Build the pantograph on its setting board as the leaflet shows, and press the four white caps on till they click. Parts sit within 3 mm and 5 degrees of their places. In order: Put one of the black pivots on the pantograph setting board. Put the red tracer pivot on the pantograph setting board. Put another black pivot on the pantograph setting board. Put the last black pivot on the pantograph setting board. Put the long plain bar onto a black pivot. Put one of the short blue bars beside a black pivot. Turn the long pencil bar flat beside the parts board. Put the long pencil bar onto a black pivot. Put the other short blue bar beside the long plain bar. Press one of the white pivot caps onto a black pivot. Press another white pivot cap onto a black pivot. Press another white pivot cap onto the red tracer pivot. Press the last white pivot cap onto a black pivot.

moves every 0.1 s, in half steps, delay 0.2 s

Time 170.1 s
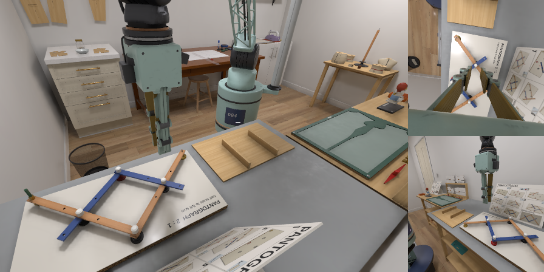C535 R476575347500600500553500415030e519436443

hold
hold
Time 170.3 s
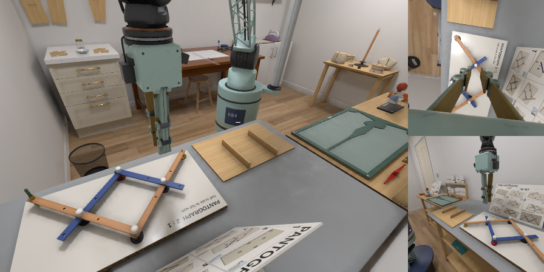C535 R476575347500600500553500415030e519436442

done
